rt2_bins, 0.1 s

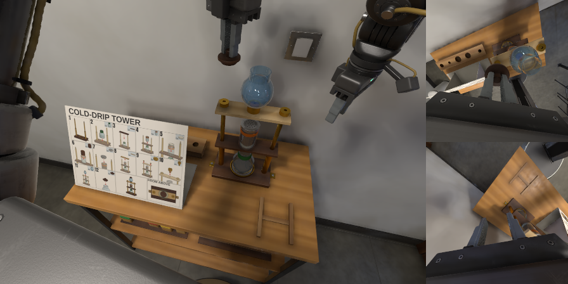R 600 -123 348, 0 0 -100, -87 49 0, 42. L 585 164 469, 0 0 -100, -45 -89 0, 16. Base. Head 21 49. Camera 122 28 693, 61 23 -76, 36 -93 0

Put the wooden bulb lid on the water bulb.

0 128 128 128 128 128 128 157 127 112 130 128 128 128 254 128 128 128 128 128
